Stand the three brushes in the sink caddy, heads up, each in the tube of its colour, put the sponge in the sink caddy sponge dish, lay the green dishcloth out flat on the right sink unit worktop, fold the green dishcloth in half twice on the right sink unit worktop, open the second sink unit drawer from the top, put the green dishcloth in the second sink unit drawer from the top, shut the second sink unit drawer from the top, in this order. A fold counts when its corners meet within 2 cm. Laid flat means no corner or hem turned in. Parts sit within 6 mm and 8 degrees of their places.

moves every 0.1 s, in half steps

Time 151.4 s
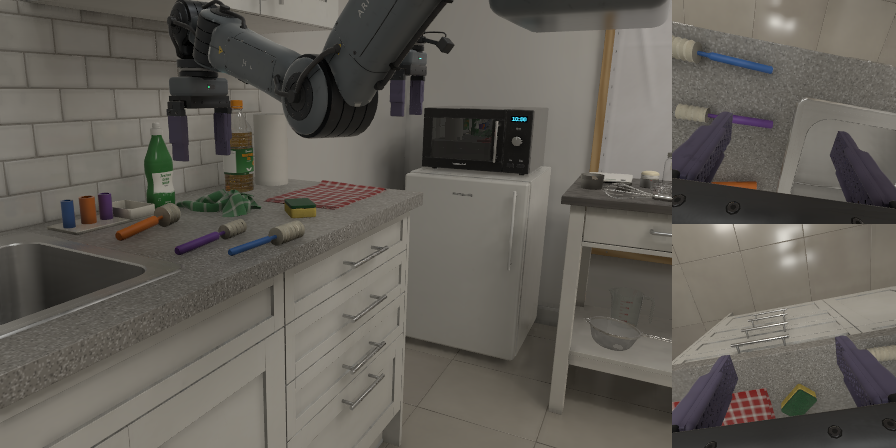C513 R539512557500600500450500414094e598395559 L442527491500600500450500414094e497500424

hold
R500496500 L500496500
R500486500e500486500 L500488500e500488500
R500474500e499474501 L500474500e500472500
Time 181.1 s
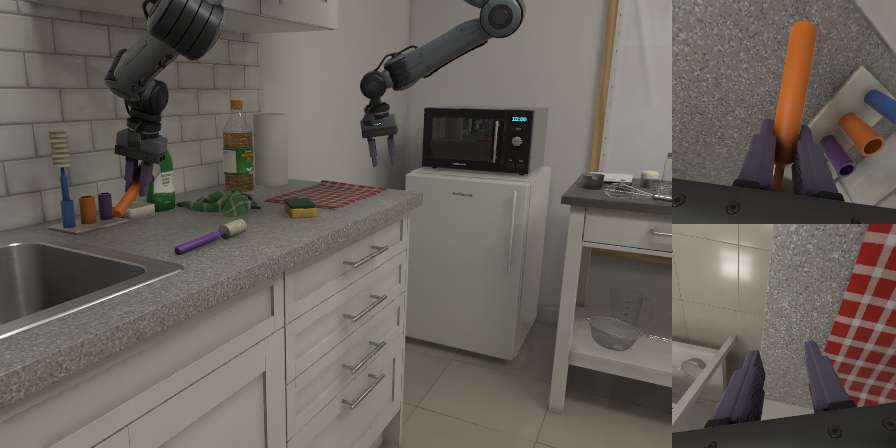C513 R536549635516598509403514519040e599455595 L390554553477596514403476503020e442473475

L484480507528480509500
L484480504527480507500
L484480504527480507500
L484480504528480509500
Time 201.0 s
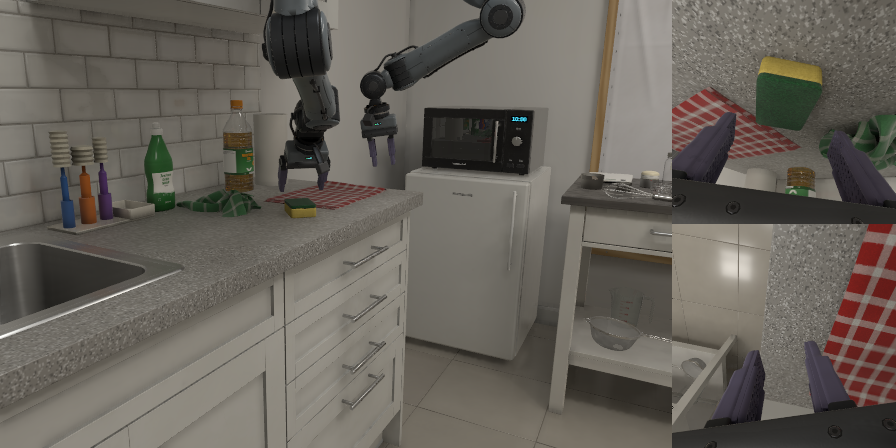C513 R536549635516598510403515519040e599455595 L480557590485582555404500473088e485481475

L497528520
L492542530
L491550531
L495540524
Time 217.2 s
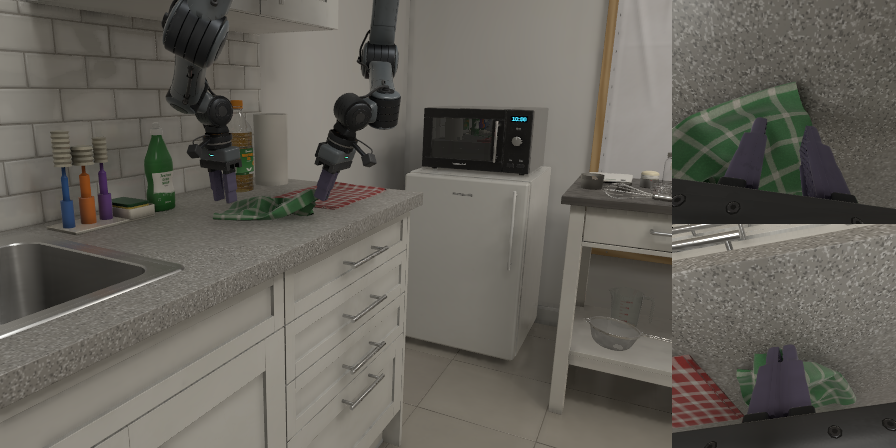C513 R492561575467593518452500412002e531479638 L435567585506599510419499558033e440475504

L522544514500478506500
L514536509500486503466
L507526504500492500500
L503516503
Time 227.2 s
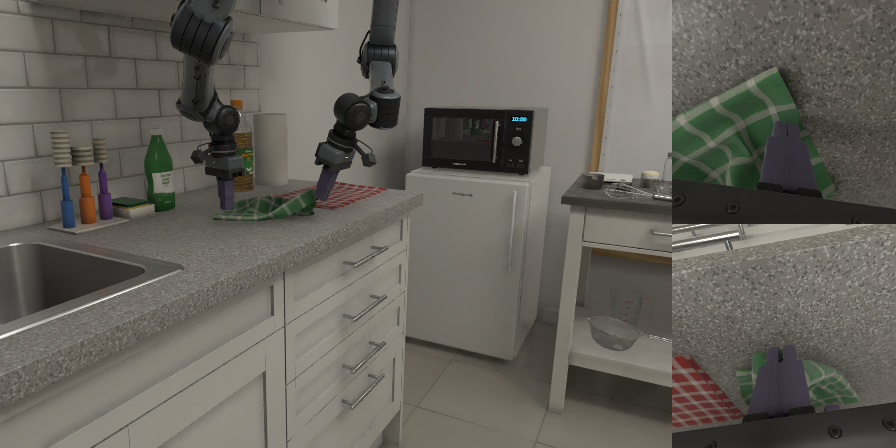C513 R492561575467593518452500412002e531479638 L434570588502600502425500566000e440474514

L496466476483494505500
L495468472479496507500
L495470472477498505500
L496478476480500503500
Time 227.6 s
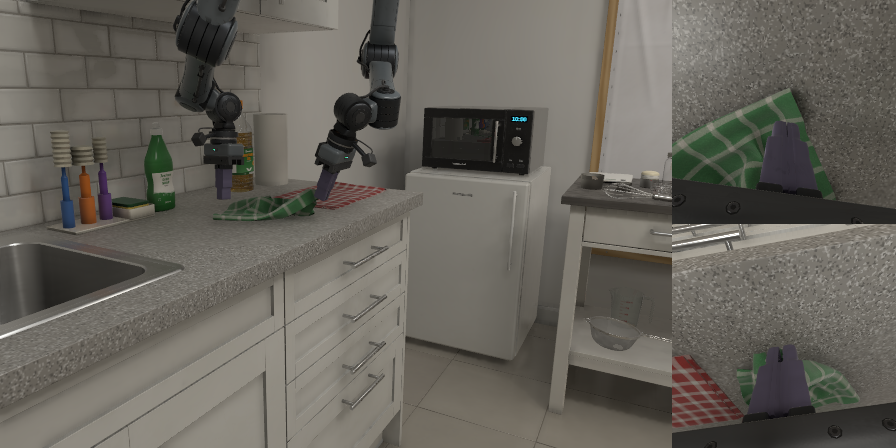C513 R492561575467593518452500412002e531479638 L433563582498599487423506563000e441474516

L496486484487500501500
L499492493493500501500
hold
hold
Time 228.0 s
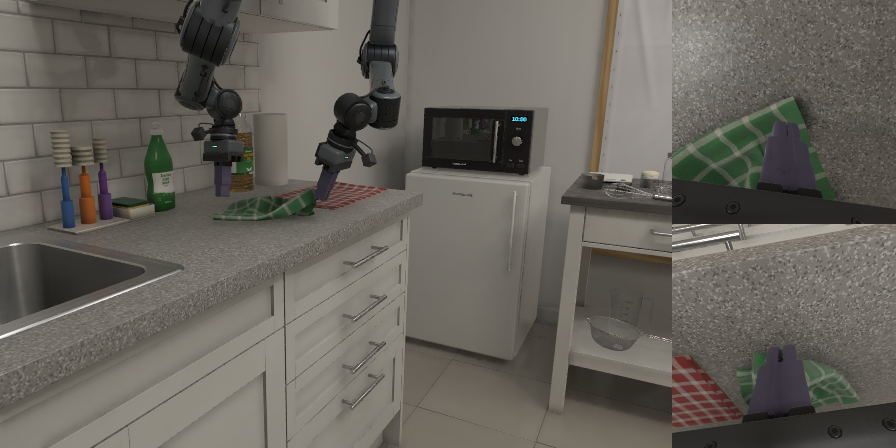C513 R492561575467593518452500412002e531479638 L433562581497598483423509563000e442474519

hold
L499502501501506499534
L500504503503512497500
L501506504504520496500
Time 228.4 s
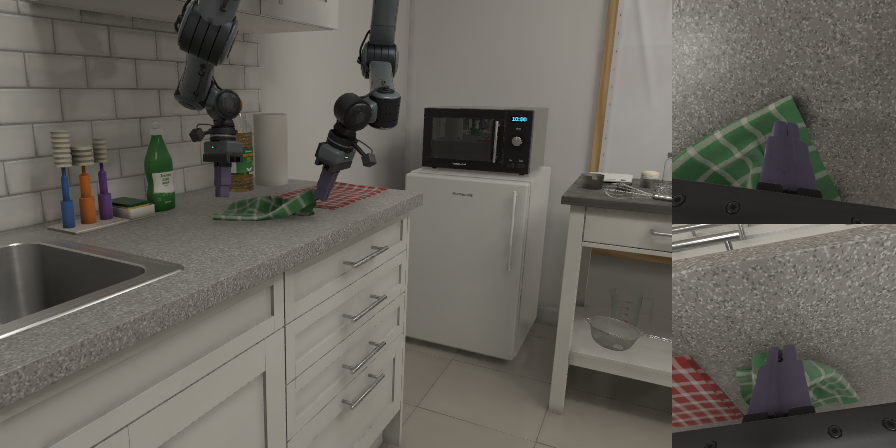C513 R492561575467593518452500412002e531479638 L433562581498599484428509568005e441473519

L504506507506526494500
L503508509506530494500
L503508509506534494500
L503506509507534493500
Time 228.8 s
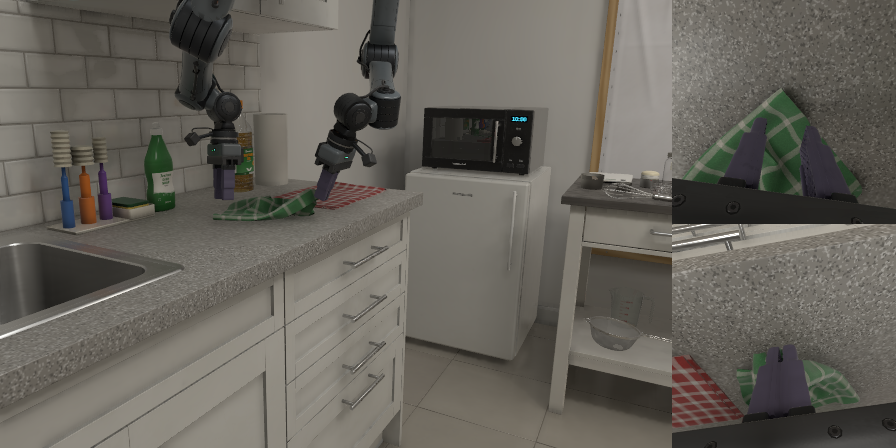C513 R492561575467593518452500412002e531479638 L433564583499599489447508584034e439472518

L503506509507534493500
L503508509507534493500
L503508509507532493500
L504508507507532493500
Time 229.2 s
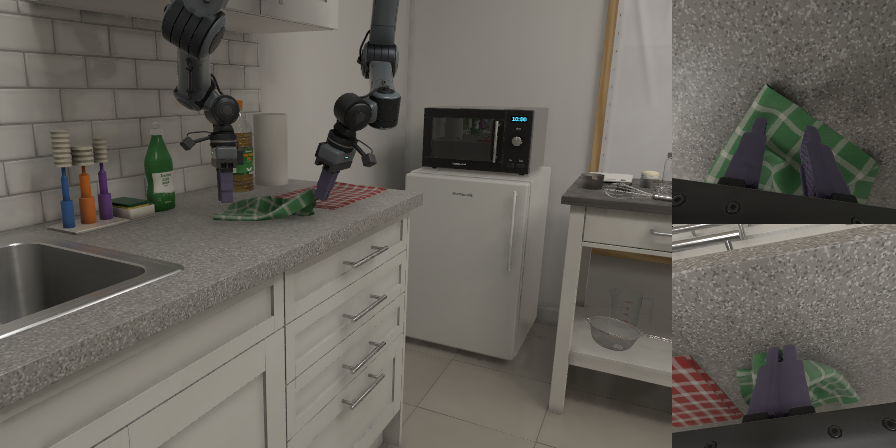C513 R492561575467593518452500412002e531479638 L434566585502600495473505596034e435470517

L504506507506534494500
L504508510506534494500
L504512510507532493500
L504518510506528494500
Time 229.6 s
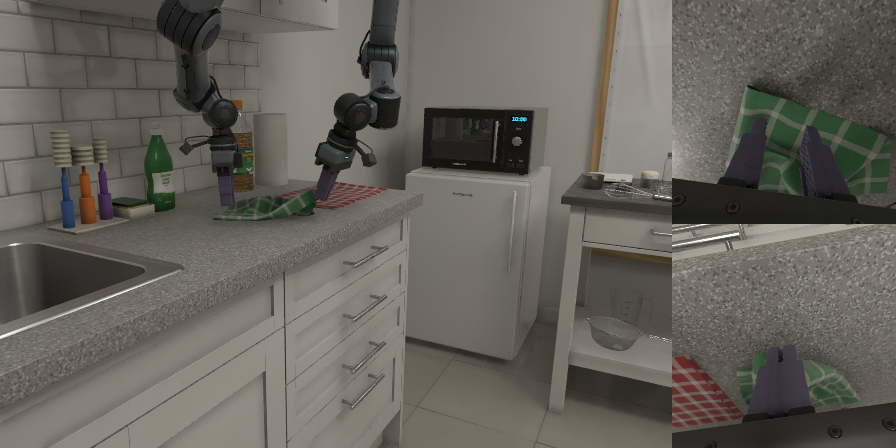C513 R492561575467593518452500412002e531479638 L435568587505600498495502600034e433469518

L503526511504522496500
L503532511503512497500
L500532506501506499500
L501522501
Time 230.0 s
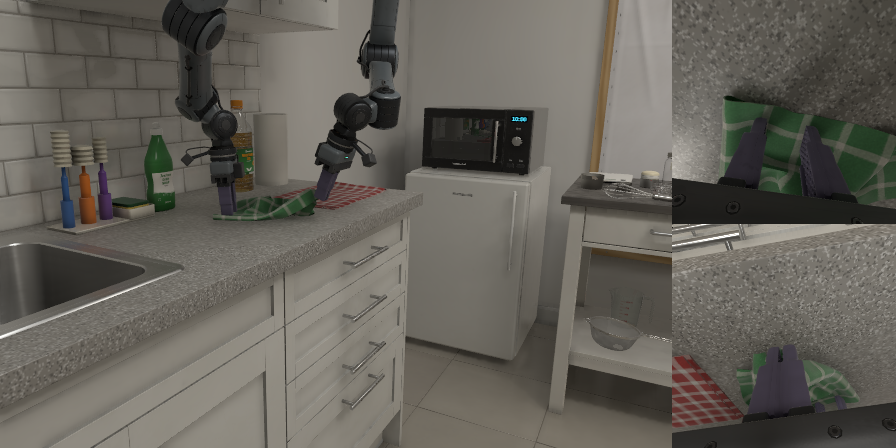C513 R492561575467593518452500412002e531479638 L435575589507600499505501600034e435468523

L500512500
L500506500
L501506499500498500490
L501506499500498500490
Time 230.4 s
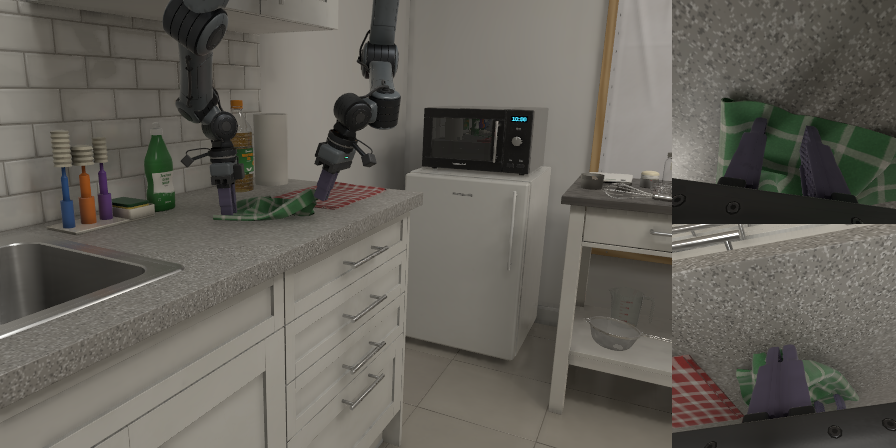C513 R492561575467593518452500412002e531479638 L435575589507600500504500600034e435468523

L501506499500500500490
hold
L501506499499500499490
L501506496499500499490
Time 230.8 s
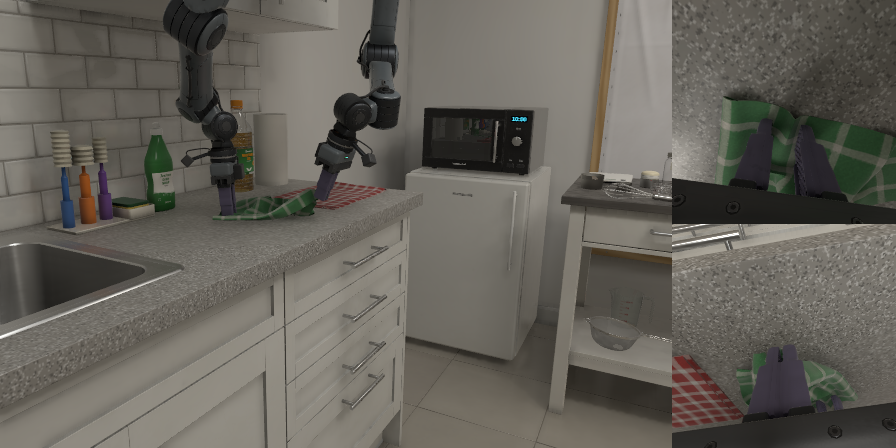C513 R492561575467593518452500412002e531479638 L435575589507600500505500600024e435468524

L501506496500498500490
L501506496500498500490
hold
L503506497499500499493
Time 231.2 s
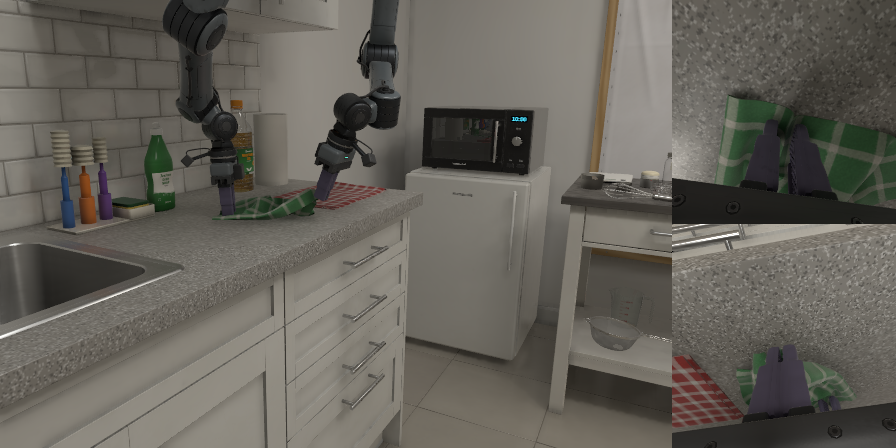C513 R492561575467593518452500412002e531479638 L435575589507600500504500600006e435468523

L503506497499500499493
hold
L503506494500500500495
hold
